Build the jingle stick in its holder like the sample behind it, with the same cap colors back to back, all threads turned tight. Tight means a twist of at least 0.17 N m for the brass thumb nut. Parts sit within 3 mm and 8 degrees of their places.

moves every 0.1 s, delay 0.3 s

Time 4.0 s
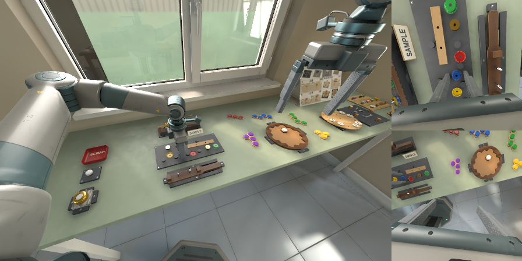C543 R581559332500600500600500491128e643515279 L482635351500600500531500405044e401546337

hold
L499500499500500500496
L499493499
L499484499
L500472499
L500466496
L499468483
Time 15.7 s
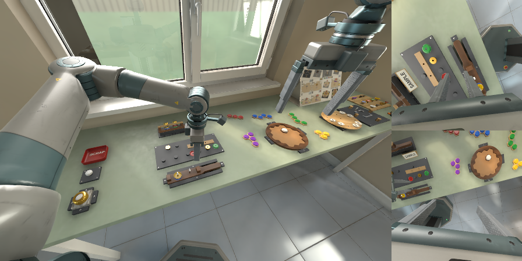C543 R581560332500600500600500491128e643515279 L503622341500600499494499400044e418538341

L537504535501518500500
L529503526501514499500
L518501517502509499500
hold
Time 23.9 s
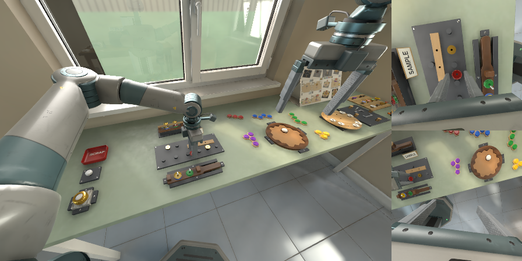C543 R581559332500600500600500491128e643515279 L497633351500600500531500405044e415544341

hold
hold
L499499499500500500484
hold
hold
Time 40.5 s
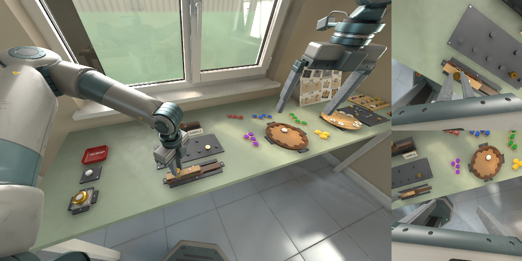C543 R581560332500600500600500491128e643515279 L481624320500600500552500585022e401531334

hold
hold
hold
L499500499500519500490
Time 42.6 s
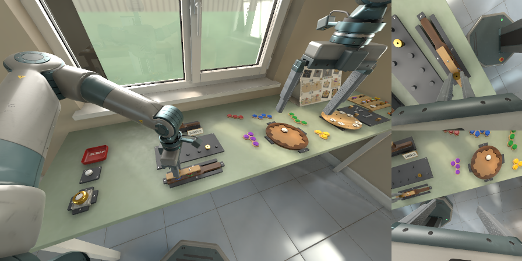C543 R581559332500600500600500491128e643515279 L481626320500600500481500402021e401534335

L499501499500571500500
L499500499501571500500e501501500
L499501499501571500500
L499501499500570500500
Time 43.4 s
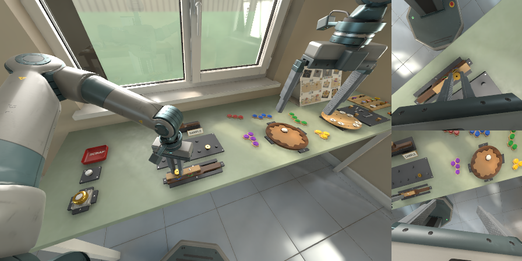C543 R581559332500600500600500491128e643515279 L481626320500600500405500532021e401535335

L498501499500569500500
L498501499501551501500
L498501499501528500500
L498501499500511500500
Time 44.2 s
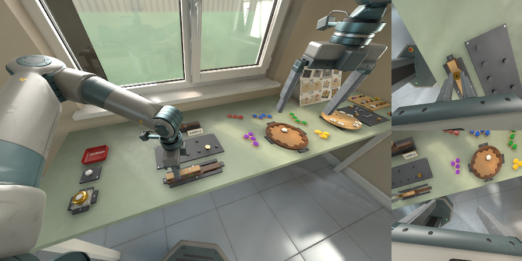C543 R581559332500600500600500491128e643515279 L481626320501600500497500600021e401536335

hold
L499500499
hold
L500499499500493500500
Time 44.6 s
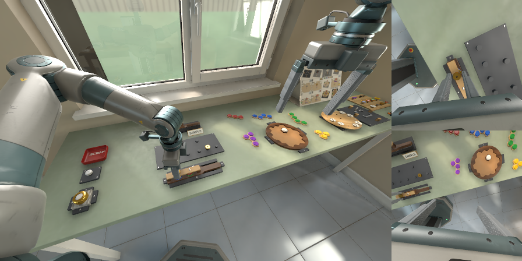C543 R581559332500600500600500491128e643515279 L481627320500600500497500600033e401536335

L500499499500476499500e500496499
L500499499500457499500
L499499499501443500500
L499499499500435500500
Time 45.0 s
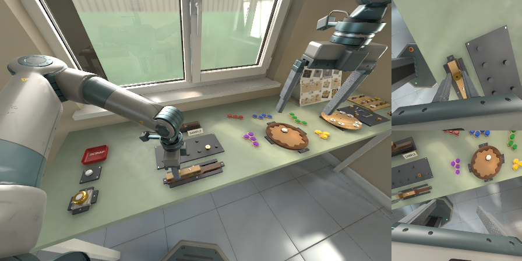C543 R581559332500600500600500491128e643515279 L481627320500600500492500600033e401536335

L499499499500431500500e500500500
L499499500500429500500
L500499500500429500500e501498500
L500500499500429500500
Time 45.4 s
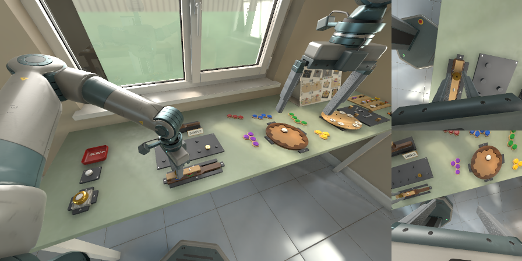C543 R581559332500600500600500491128e643515279 L481627320500600500431500573033e401535335

L500500499500430499500e500501500
L499500499500430499500
L499499499501430500500e500498500
L499499499500429500500
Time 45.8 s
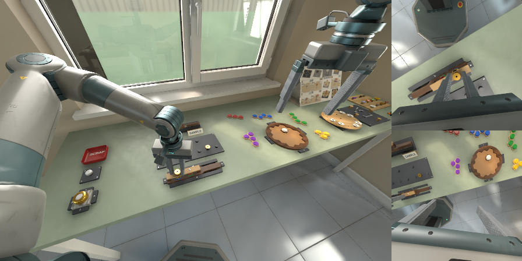C543 R581559332500600500600500491128e643515279 L481627320500600500400500496033e401535335

L500499499500429500500e501498500
L500499499500429499500
L500499499500429500500
L499500499500430500500e500500500
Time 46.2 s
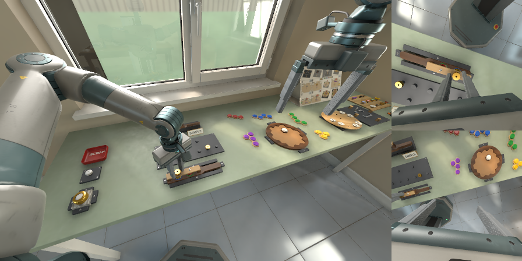C543 R581559332500600500600500491128e643515279 L481627320500600500437500422033e401534335

L499500499500430500500
L499499500501430500500
L500499499501429500500e500498500
L500499499501429500500
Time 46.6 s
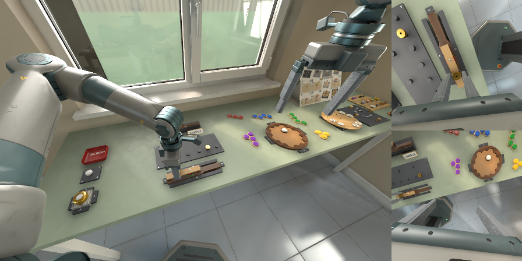C543 R581560332500600500600500491128e643515279 L481627320500600500517500401033e401535335

L500500499500429500500
L499500499500429499500e499498499
L499499499500429499500
L499499499501430500500
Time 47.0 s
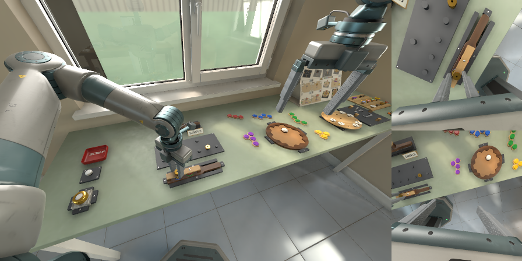C543 R581559332500600500600500491128e643515279 L481626320500600500585500448033e402534335

L499499499500437500500
L499500499500458500500
L499500499500479500500
L500499499
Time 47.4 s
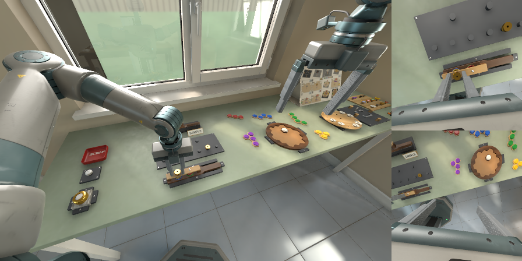C543 R581559332500600500600500491128e643515279 L481627320500600500596500529033e401533335

L500499499
hold
L499499500500501500481
L499499499500514500500e500498500
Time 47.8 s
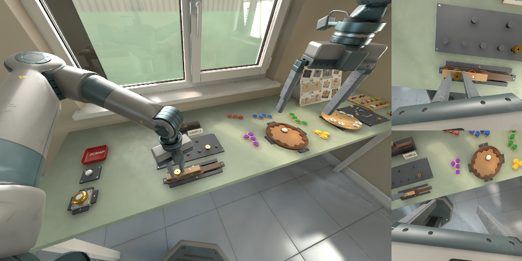C543 R581559332500600500600500491128e643515279 L481627320500600500584500554033e401534335

L499500499500532500500
L499500499500550500500e500499500
L499500499500561500500
L499500499500567500500
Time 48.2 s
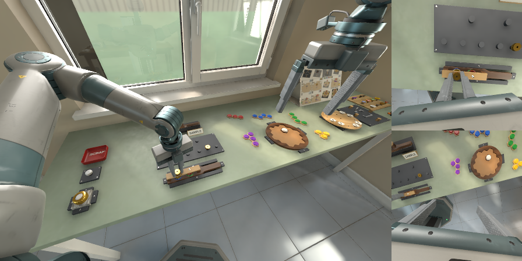C543 R581559332500600500600500491128e643515279 L481627320500600500588500547023e401534335

L499500499500570500500e499502500
L499500499500571500500
L499500499500571500500e500500500
L499500499500570500500
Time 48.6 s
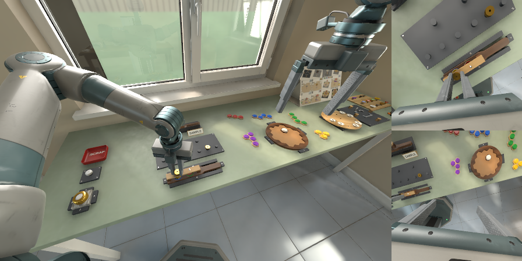C543 R581559332500600500600500491128e643515279 L481627320500600500597500476023e401534335

L499500499500570500500
L499500499500571501500e500501501
L499500499500571501500
L499500499500571501500e501500501
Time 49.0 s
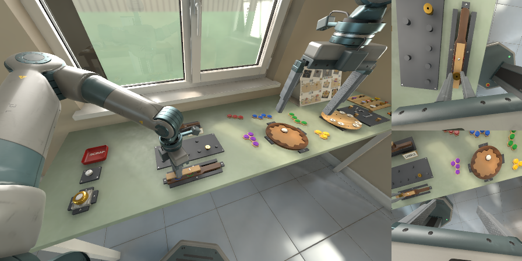C543 R581559332500600500600500491128e643515279 L481627320500600500555500417023e401534335

L499500499500571500500
L499500499500571500500e499501500
L499500499500571500500
L499500499500570500500
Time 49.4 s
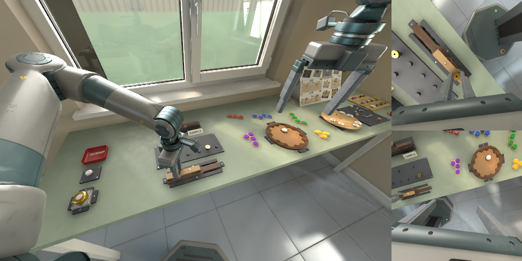C543 R581559332500600500600500491128e643515279 L481627320500600500464500407023e401534335

L499500499500570500500e500501500
L499500499500571500500
L499500499500571501500
L499500499500571501500e501501501
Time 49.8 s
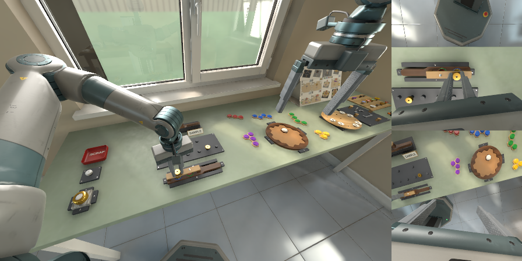C543 R581559332500600500600500491128e643515279 L481627320500600500406500466023e401535335

L499500499500571501500
L499500499500571500500e500500500
L499500499500570500500
L499500499500570500500
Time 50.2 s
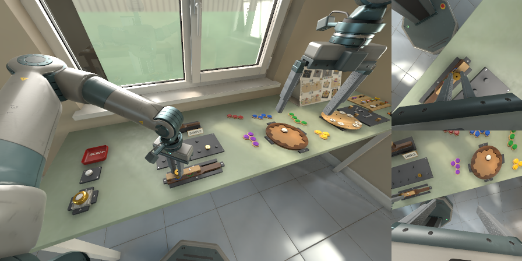C543 R581560332500600500600500491128e643515279 L481627320500600500412500548023e401535335

L499500499500556500500e500501500
L499500499500533500500
hold
hold
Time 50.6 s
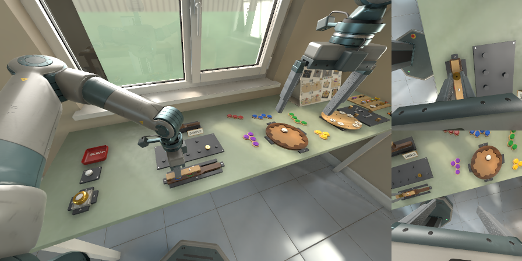C543 R581560332500600500600500491128e643515279 L481627320500600500478500597023e401536335

L499500499500501500500
hold
hold
L499500499500500500510
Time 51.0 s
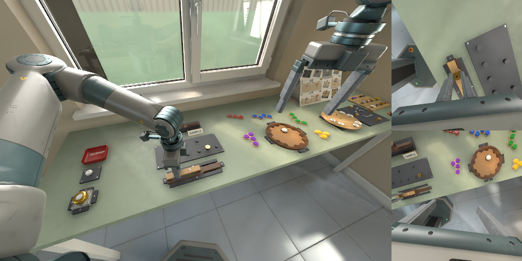C543 R581559332500600500600500491128e643515279 L481627320500600500497500600023e401535335

hold
hold
hold
L500499499501496500500
L499499499501480500500
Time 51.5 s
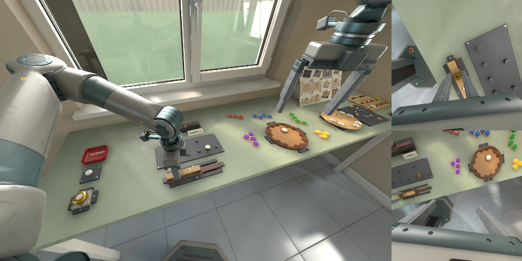C543 R581559332500600500600500491128e643515279 L481627320500600500497500600033e401535335

L499499499500461500500
L499499499500445500500e500500500
L499499499500435500500
L500499499500431500500e501497500
L500499499500430500500
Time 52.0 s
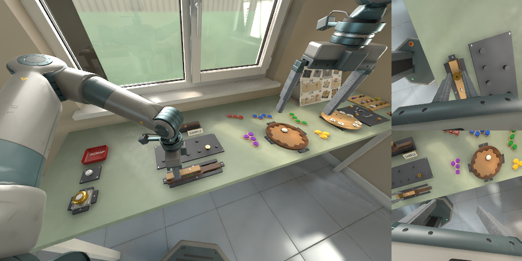C543 R581559332500600500600500491128e643515279 L481627320500600500477500597033e401535335

L500499500500430500500
L499500499500429500500e499500500
L499500499500429499500
L499499499501429500500
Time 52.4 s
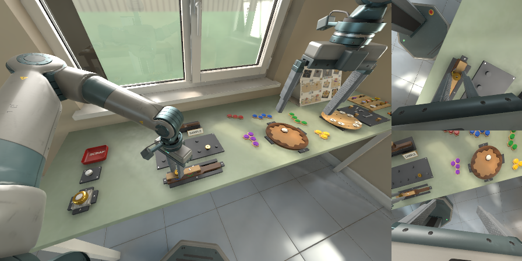C543 R581559332500600500600500491128e643515279 L481627320500600500414500551033e402535335

L500499499501430500500e500501501
L500499499500430500500e501498500
L500499499500429499500
L499499499500429499500
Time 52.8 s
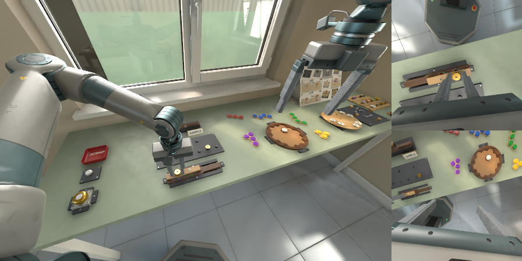C543 R581559332500600500600500491128e643515279 L481627320500600500405500469033e401535335

L499499499500429500500e500500500
L499500499500430500500
L500499500500430500500e502498500
L500499499501429500500
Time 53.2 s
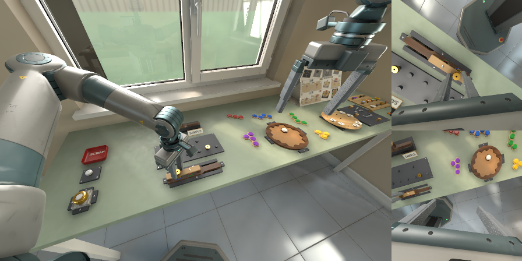C543 R581559332500600500600500491128e643515279 L481627320500600500461500408033e401534335

L500499499501429500500e501497500
L499499499501429500500
L499499499500430500500
L499499499500430500500e499499500
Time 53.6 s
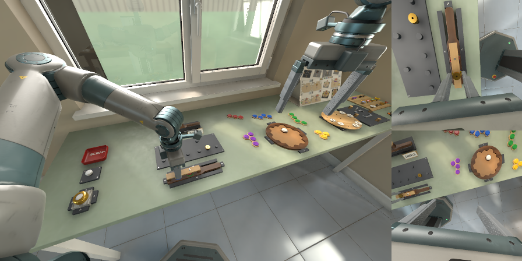C543 R581560332500600500600500491128e643515279 L481627320500600500543500410033e402534335

L499500499500429500500
L500500500501429500500
L500499499501433500500e500500501
L500499499500453500500
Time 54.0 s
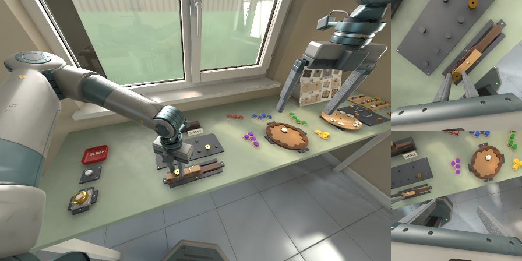C543 R581559332500600500600500491128e643515279 L481627320500600500596500473033e402534335

L499499499
L499500499500492500500
hold
hold
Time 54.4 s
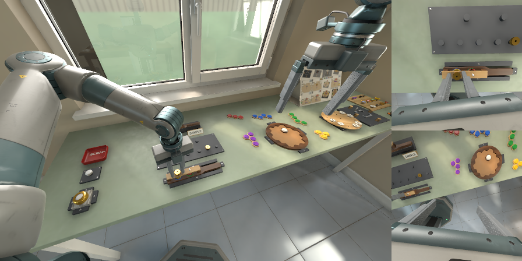C543 R581560332500600500600500491128e643515279 L481627320500600500588500548033e402534335

hold
L499499499500519500481
L499499499500538500500e499501500
L499499499500556500500
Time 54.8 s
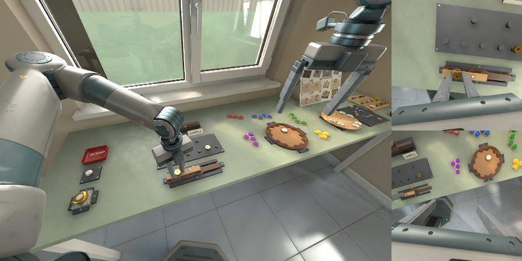C543 R581560332500600500600500491128e643515279 L481627320500600500584500554033e402534335

L499500499500564500500e500501500
L499500499500569500500
L499500499500570500500e500501500
L499500499500571500500
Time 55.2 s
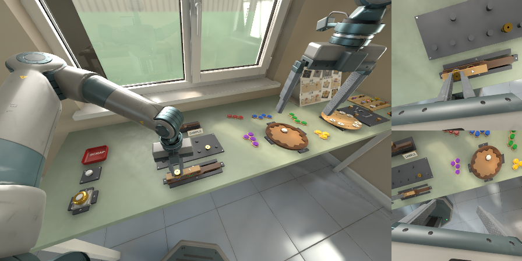C543 R581560332500600500600500491128e643515279 L481627320500600500599500511023e402534335

L499500499499571500500e499501500
L499500499499571500500
L499500499500570500500e500502500
L499500499500570500500
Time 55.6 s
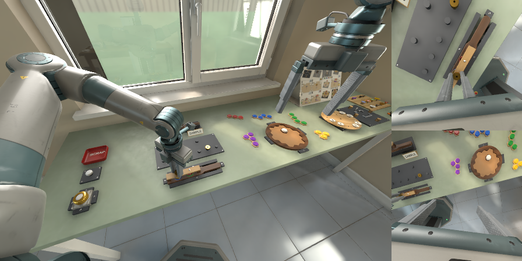C543 R581560332500600500600500491128e643515279 L481627320500600501574500433023e402534335

L499500499500571500500e500501500
L499500499500571500500
L499500499500571500500
L499500499500571500500e500501500
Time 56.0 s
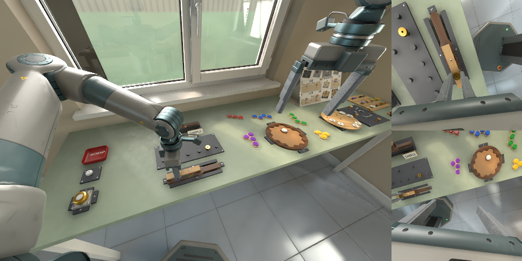C543 R581560332500600500600500491128e643515279 L481627320500600500499500400023e401535335

L499500499500571500500
L499500499500571500500
L499500499500570501500e501501501
L499500499500570500500
